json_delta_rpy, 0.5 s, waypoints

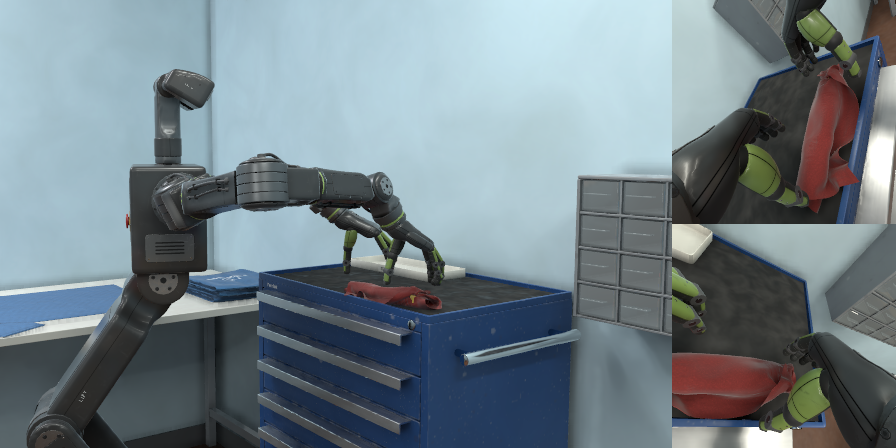R 518 -320 65, -3 12 -99, 100 4 -3, 89, tips 15 -5 124, 21 99 125, 4 99 125, -13 100 121, -28 98 106. L 472 -166 70, 15 3 -99, -91 39 -13, 89, tips 15 5 125, 21 -99 126, 4 -99 126, -12 -100 122, -28 -99 105. Base. Camera -44 -1848 343, 25 96 -10, 97 -25 0

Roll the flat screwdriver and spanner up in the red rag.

{"right": {"position": {"x": 15.3, "y": 16.3, "z": -5.8}, "rotation": {"roll": 3.8, "pitch": -1.3, "yaw": 15.0}, "thumb": {"thumb_x": 0.4, "thumb_y": 0.1, "thumb_z": -0.3}, "index": {"index_x": 0.1, "index_y": 0.4, "index_z": 0.0}, "middle": {"middle_x": -0.1, "middle_y": -0.4, "middle_z": -0.2}, "ring": {"ring_x": 0.0, "ring_y": 0.2, "ring_z": 0.0}, "little": {"little_x": -0.3, "little_y": 1.5, "little_z": -0.8}}, "left": {"position": {"x": 22.2, "y": 2.6, "z": -4.0}, "rotation": {"roll": -10.6, "pitch": 11.9, "yaw": 20.1}, "thumb": {"thumb_x": -0.3, "thumb_y": 0.2, "thumb_z": 0.0}, "index": {"index_x": 0.0, "index_y": -0.2, "index_z": 0.0}, "middle": {"middle_x": 0.0, "middle_y": -0.1, "middle_z": -0.1}, "ring": {"ring_x": 0.0, "ring_y": -0.2, "ring_z": 0.0}, "little": {"little_x": 0.1, "little_y": -0.1, "little_z": 0.0}}}
